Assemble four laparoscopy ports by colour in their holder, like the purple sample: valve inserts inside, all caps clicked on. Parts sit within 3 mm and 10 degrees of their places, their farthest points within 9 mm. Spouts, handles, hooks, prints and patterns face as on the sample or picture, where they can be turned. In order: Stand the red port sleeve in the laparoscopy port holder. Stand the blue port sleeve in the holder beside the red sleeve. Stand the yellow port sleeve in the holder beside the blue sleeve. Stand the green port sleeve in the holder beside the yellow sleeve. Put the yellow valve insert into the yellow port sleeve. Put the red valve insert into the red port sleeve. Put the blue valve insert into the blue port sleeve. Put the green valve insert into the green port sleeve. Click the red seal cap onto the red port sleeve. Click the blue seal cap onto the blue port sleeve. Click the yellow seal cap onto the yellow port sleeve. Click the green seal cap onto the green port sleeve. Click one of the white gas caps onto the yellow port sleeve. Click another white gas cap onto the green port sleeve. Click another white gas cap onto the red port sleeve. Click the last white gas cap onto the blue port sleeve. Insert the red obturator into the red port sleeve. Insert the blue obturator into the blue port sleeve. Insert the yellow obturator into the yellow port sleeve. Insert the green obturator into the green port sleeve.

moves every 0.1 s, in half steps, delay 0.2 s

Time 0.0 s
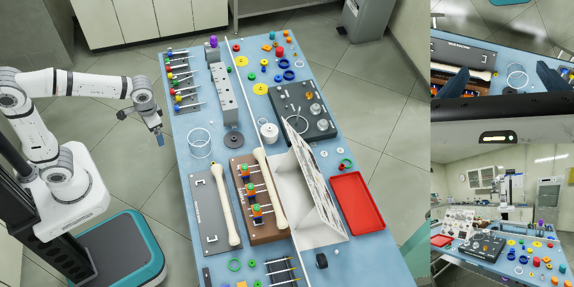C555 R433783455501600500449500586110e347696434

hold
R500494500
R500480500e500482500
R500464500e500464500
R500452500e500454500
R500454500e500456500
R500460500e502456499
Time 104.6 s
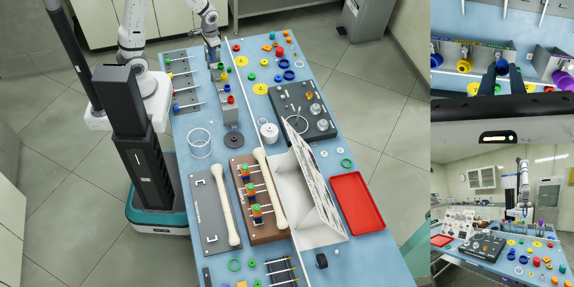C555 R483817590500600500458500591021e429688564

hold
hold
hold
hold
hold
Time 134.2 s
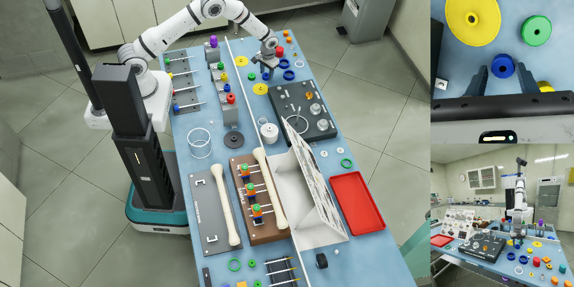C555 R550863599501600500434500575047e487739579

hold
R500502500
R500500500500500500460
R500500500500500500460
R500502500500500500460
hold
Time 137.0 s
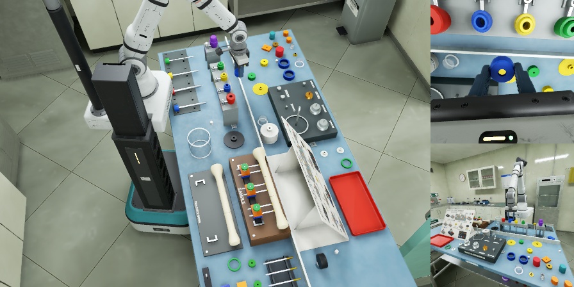C555 R510821562501600500470500595038e445694555

R469500473500510500500
R485512487
R496512496
hold
hold
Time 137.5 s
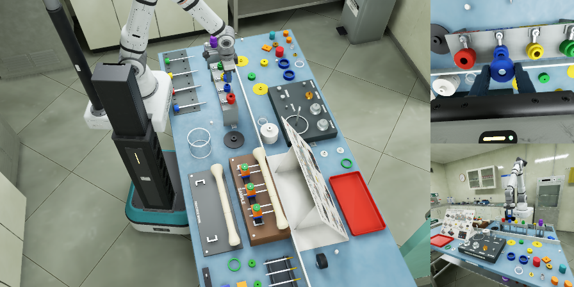C555 R501819554501600500480500598038e440691552

hold
R497520499
R495538498
R495542498
R499530498
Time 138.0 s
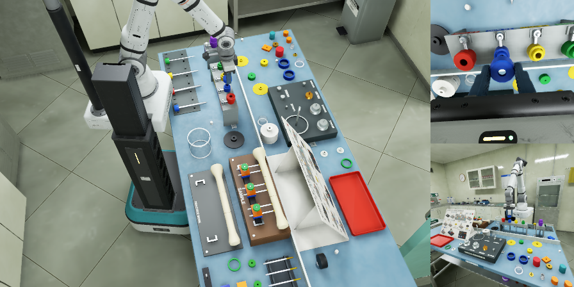C555 R500822554501600500480500598038e442692552

R498518501
R500510500
R500506500
R500506500
hold
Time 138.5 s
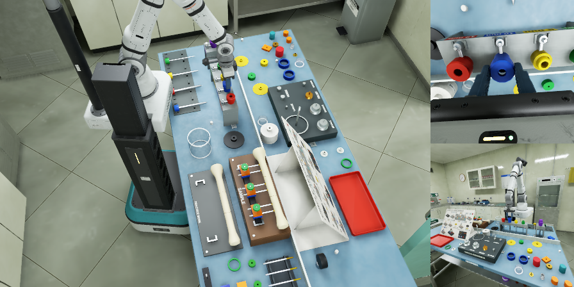C555 R500828554501600500480500598038e446694552

R500504500
R500506500
R500506500
hold
hold
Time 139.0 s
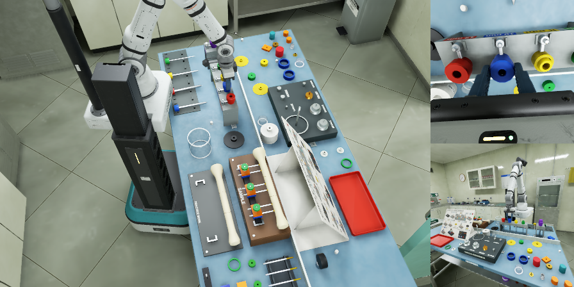C555 R500830554501600500480500598038e448695552

hold
R500506500
R500512500
R500516500
R500514500
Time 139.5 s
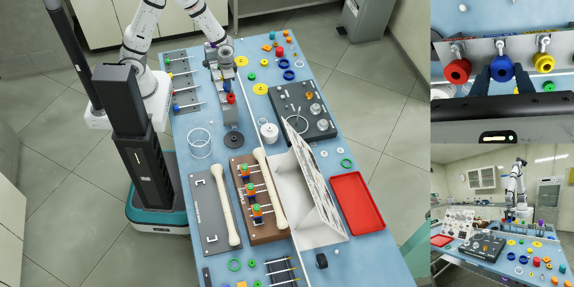C555 R500831554501600500480500598038e448695552

R500514500
hold
R500506500
R500498500
R500490500
R500484500
hold
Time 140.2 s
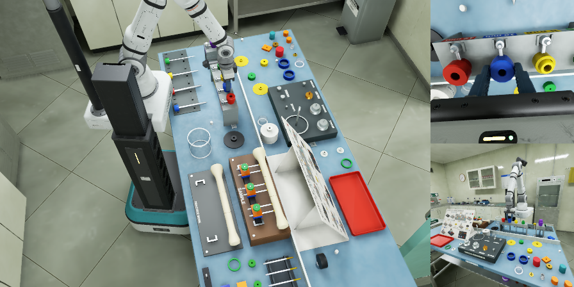C555 R500831554501600500480500598038e448695552

hold
hold
hold
R500504500
R500510500
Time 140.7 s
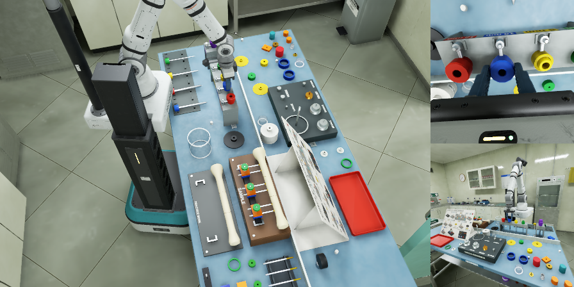C555 R500829554501600500480500598038e447694552

R500510500
R500504500500500500510
R498502501
hold
R500502500
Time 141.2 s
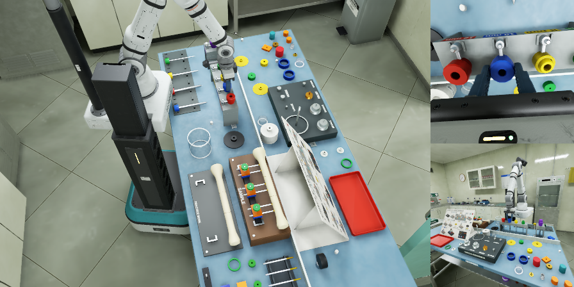C555 R500831554501600500480500598044e448695552

hold
hold
hold
R500482500
R501464502
R509454513
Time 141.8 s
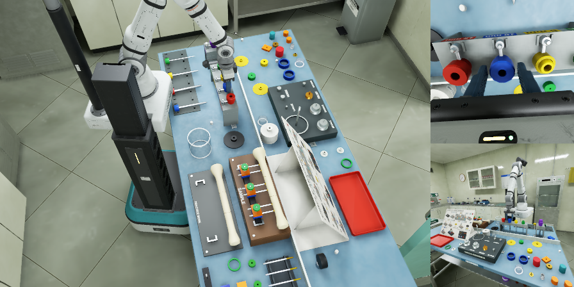C555 R500831554501600500480500598048e448695552

R519458529
R537478551
R551502571500500500496
R560522584
R564530589
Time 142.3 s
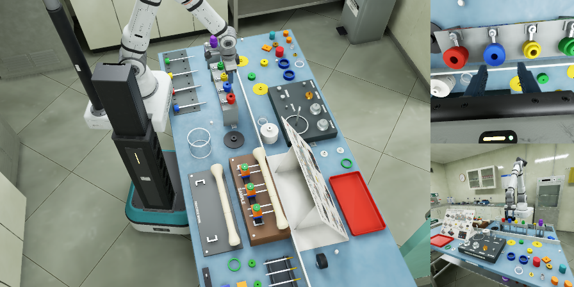C555 R504822559501600500480500598048e444693554

R563532591
R563532591500500500500
R563532591
R564532589
R564532589
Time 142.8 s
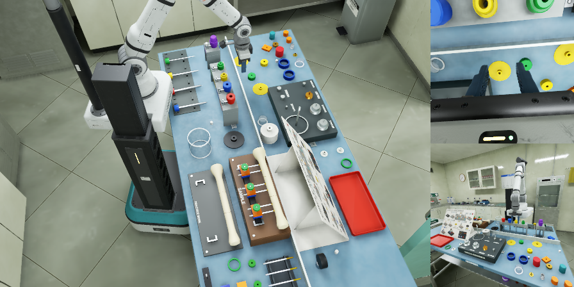C555 R520829582501600500480500598044e458702566

R562532590
R562532590
R562534590
R561542586502502499500
R557552579
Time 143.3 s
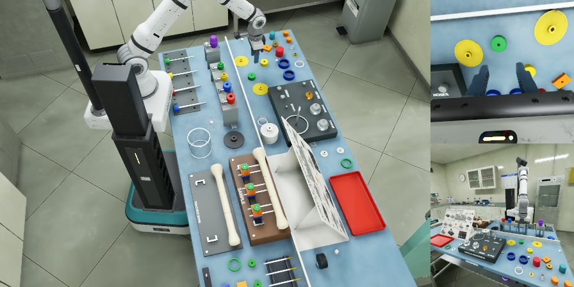C555 R538838607501600500480501598044e474721582

R544564561
R529568541
R514556520
R505536506
R500516500
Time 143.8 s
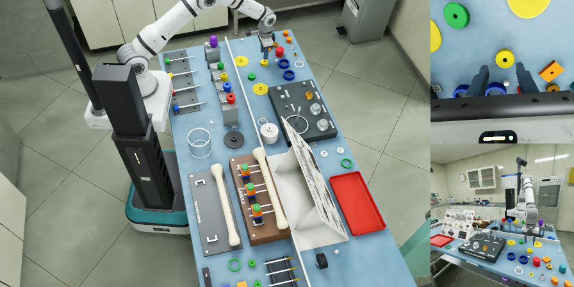C555 R549852623500600500481500598044e482739591

hold
hold
hold
hold
R500510500
R500522500
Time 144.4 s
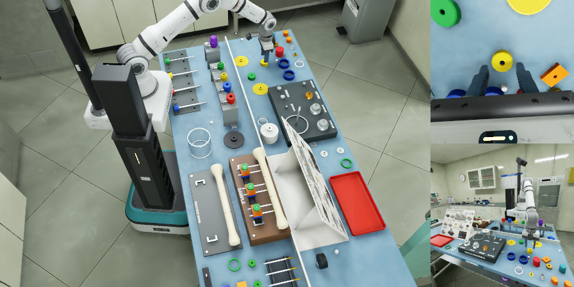C555 R549856623501600500481500598044e483741591

R500534500
R500538500
R500532500
R500518500
R500508500
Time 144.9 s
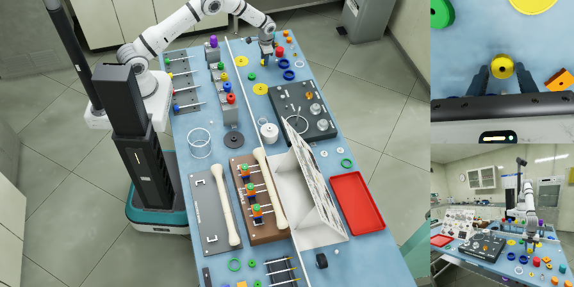C555 R549863623501600500481500598044e485745592

hold
R500502500
R500500500500500500460
R500500500500500500460
R500500500500500500460
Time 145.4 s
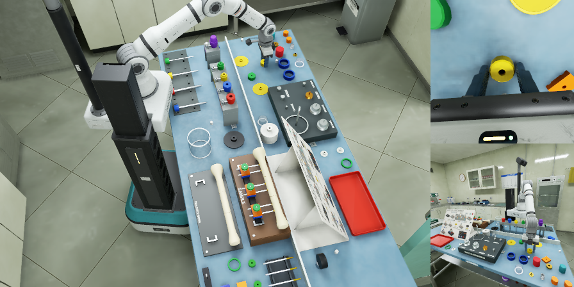C555 R549865624501600500481500598044e485746592

R500502500500500500460
R500502500500500500490
R499502498500500500490
R499502498500500500490
hold
R500502500
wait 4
R500484500
R499464498
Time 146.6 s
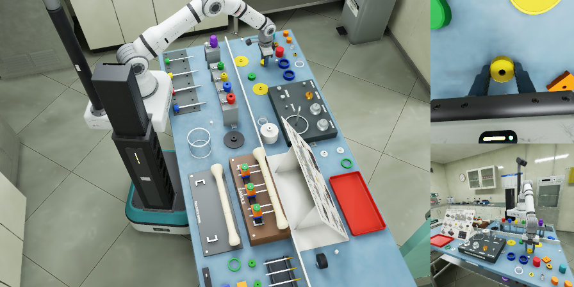C555 R549864623501600500481500598039e485747592

R494432492
R483414484
R470404470
R455410455
R444420441
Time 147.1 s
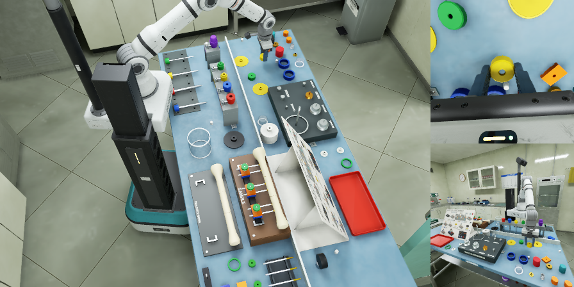C555 R547850621501600501481500598039e482737590

R435434432499500503500
R429446428
R427454425
R423458422
R423460422
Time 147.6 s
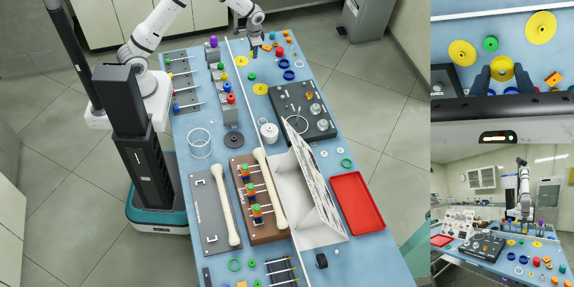C555 R530832603501600501480500598039e466711577

R424462424
R424462424
R424462424
R426462423
R435470432
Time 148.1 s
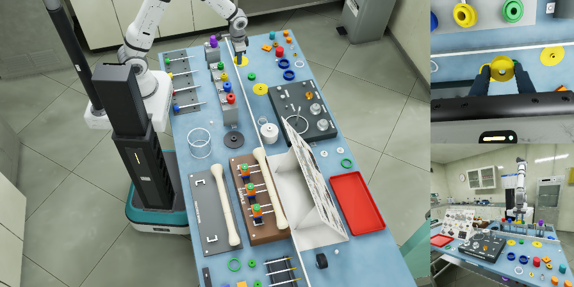C555 R512823586501600501481500598039e452699568

R446482444500498500500
R465498466
R482510482
R495512494
hold
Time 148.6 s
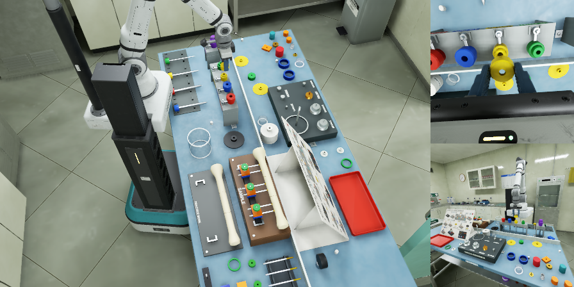C555 R498818572501600501480499598039e437691559

hold
hold
R498520501
R496538500
R495542498
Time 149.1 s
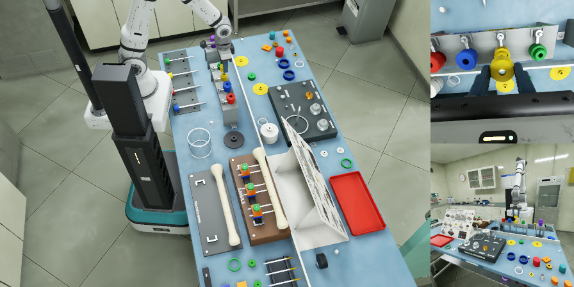C555 R498820571501600501480500598039e438691559

R497530499
R497518499
R500510500
R500506500
R500504500
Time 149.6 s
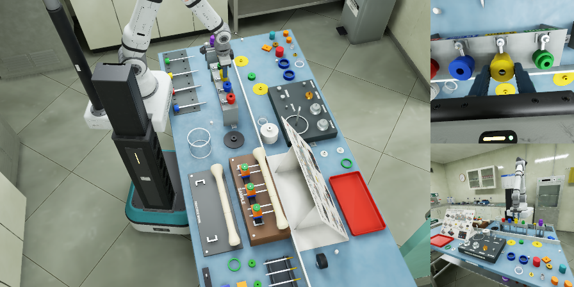C555 R497828571501600501480500598039e444694560

R500504500
R500506500
R500506500
R500506500
hold
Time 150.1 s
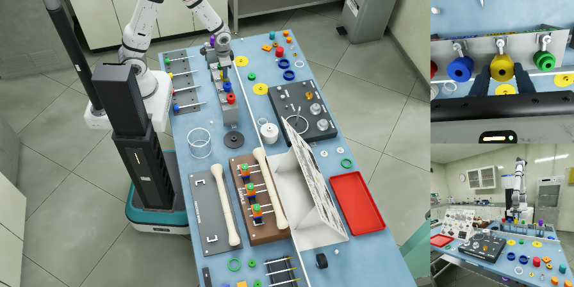C555 R497829571501600500480500598039e445694560

hold
hold
R500506500
R500512500
R500514500
R500514500
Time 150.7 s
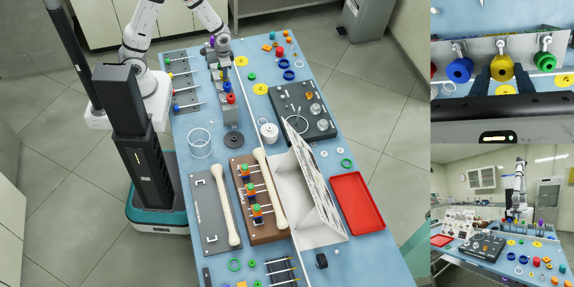C555 R497831571501600501480500598039e447695561

hold
hold
R500506500
R500498500
R500490500
R500484500
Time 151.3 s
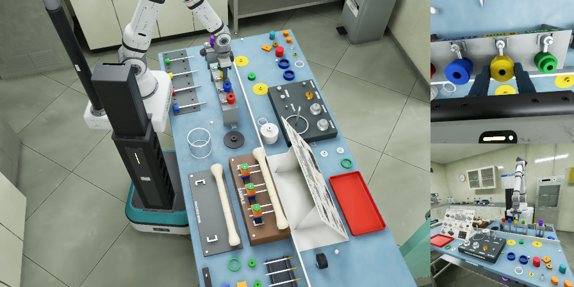C555 R497831571501600500480500598039e447695561

hold
hold
R500500500
hold
hold
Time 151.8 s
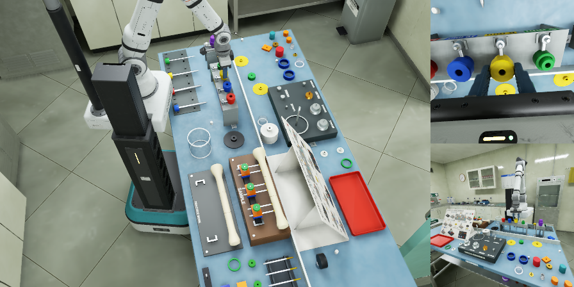C555 R497829571501600501480500598039e445694560

R500504500
R500510500
R500510500
R500506500500500500510
R500502500500500500509
hold
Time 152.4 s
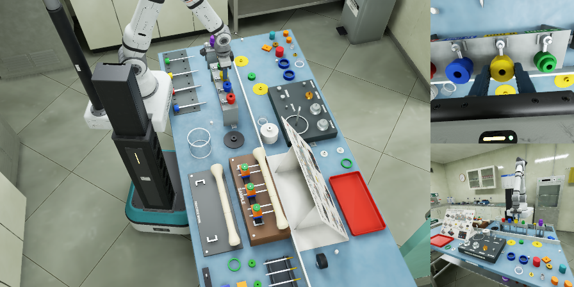C555 R497830571501600500480500598039e447695561

R500500500
hold
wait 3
R500482500
R501466502
R511460508
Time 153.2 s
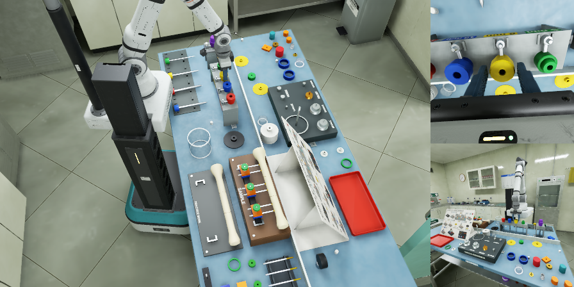C555 R497831571501600500480500598048e446694560

R523470520
R546488538
R563510551
R575530561
R579544564
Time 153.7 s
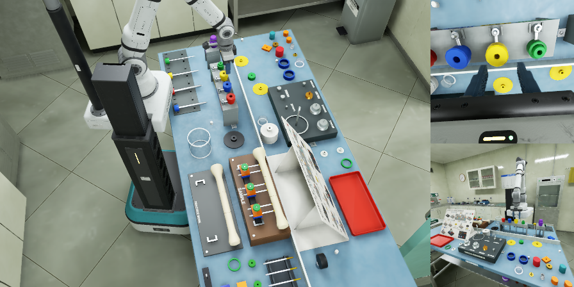C555 R503824576501600500480500598048e447695563

R576556563500502500500
R571566558
R565574555
R561580550
R546580539
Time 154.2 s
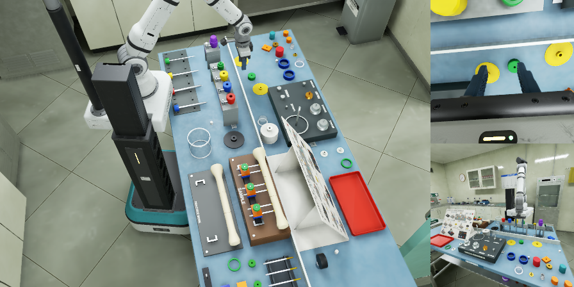C555 R521835591500600500480500598048e463707571

R534576528
R518556513
R506536504
R500516500
hold
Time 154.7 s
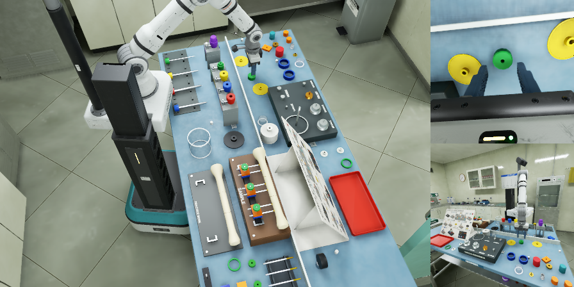C555 R532854600500600500481500598048e477724579

hold
hold
R500510500
R500522500
R500534500
R500538500
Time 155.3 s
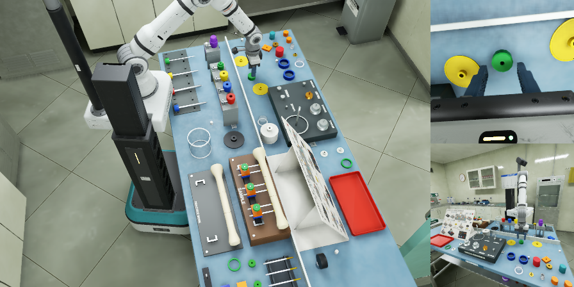C555 R532857600500600500481500598048e479726580

R500530500
R500518500
R500508500
R500504500
hold
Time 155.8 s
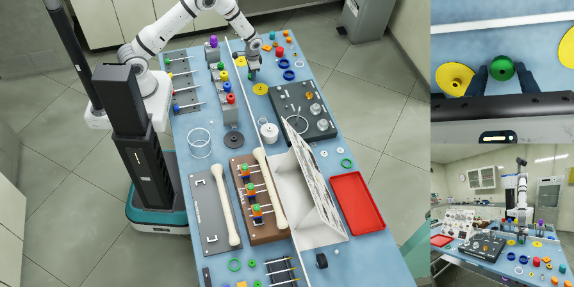C555 R532864600500600500481500598048e481731581

R500500500500500500460
R500500500500500500460
R500500500500500500460
hold
R500500500500500500460
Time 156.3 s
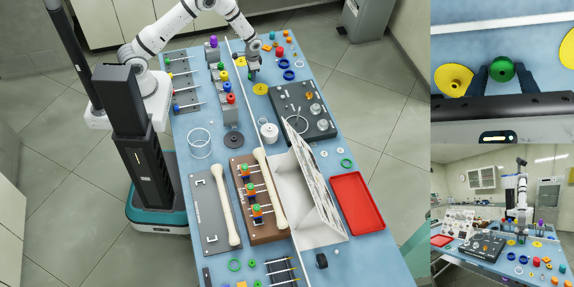C555 R532865600500600500481500598040e481731581

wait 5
R500484500
R499466498
R495438498
R485418496
R471406492
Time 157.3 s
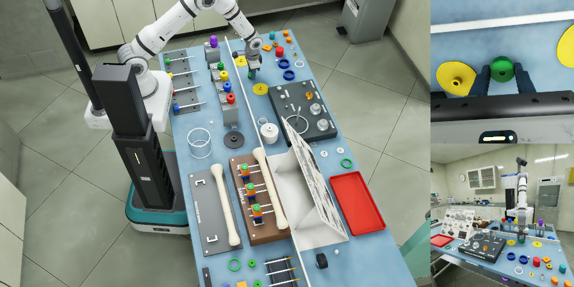C555 R532860600501600500481500598039e479726580

R456404488
R444410486
R433416482
R425424479
R420430478
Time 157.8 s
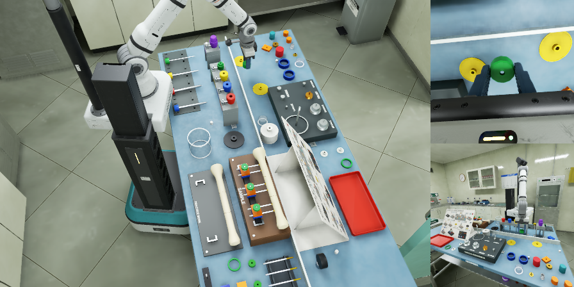C555 R521837597501600500481500598039e462707574

R415436478
R418442478
R428454480
R443470484
R464492491
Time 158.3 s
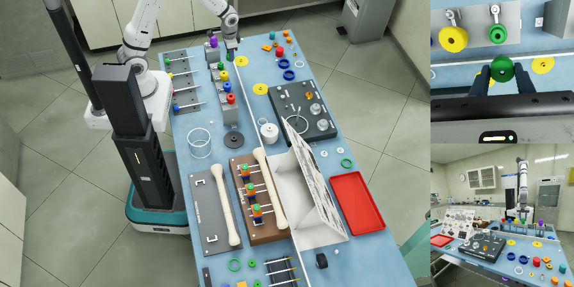C555 R501821591501600500480500598039e441693567

R482506496
R495510498
R500504500500498500500
hold
hold
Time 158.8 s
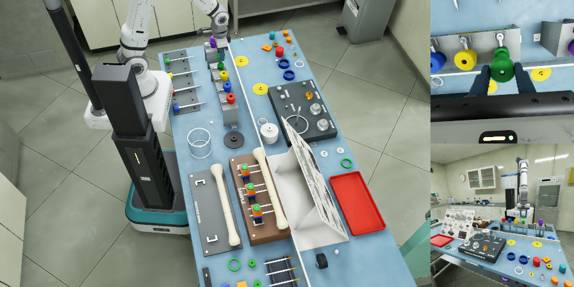C555 R494819589500600500480500598039e437691566

R497520499
R493540499
R495544498
R498532501
R500518500
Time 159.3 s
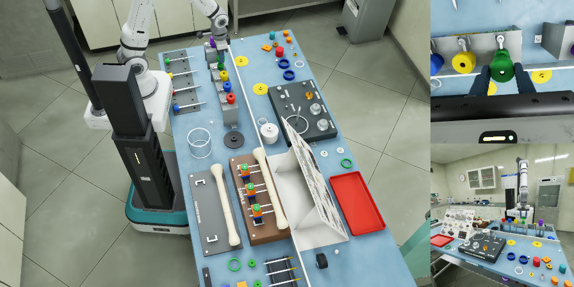C555 R493823589500600500480500598039e440692567

R500510500
R500506500
R500504500
R500504500
R500504500
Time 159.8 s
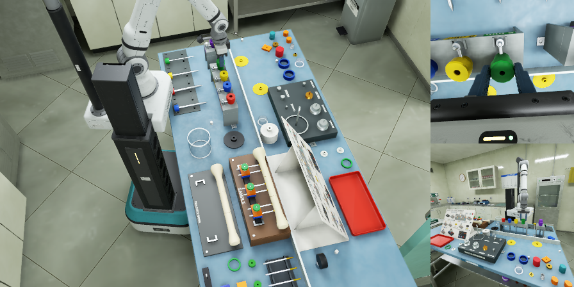C555 R493829589500600500480500598039e444694569

R500506500
hold
R500504500
hold
hold
R500494500
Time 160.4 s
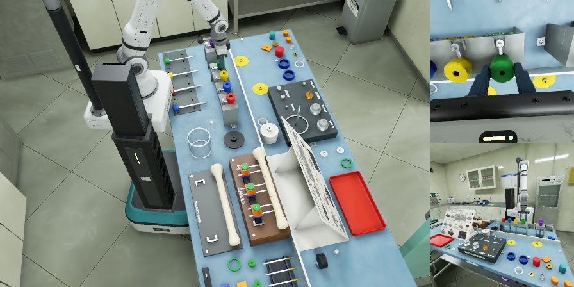C555 R493829589500600500480500598039e444695569

R500484500
R499480498
R500482500
hold
hold
hold
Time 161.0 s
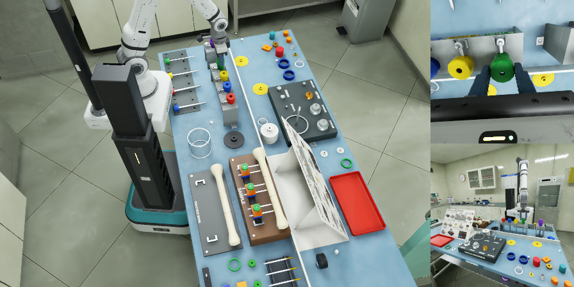C555 R493826589501600500480500598039e442693568

R499506498501500497500
R499512498500500496500
R499512498
R500508500
R500506500
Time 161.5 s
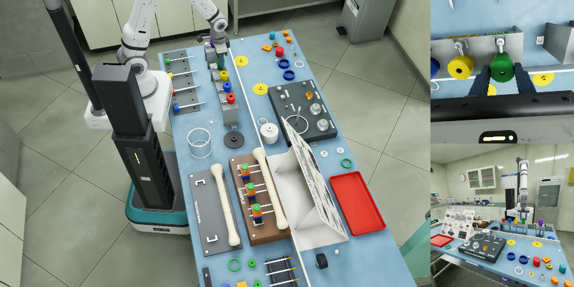C555 R493827589502600500480500598039e442694568

R500506500
R500506500
R500506500
R500506500
hold
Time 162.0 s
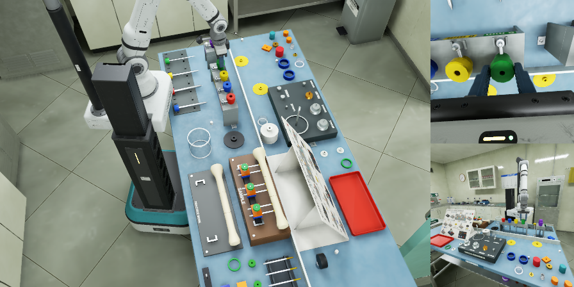C555 R493829589502600500480500598039e443694569

R500506500
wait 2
R500492500
R500478500
R500462500
R497456499
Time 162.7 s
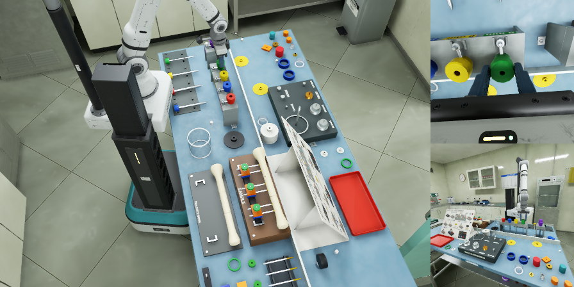C555 R493828589502600500480500598039e443694569

R500462500
R500474500
hold
R501496502
hold
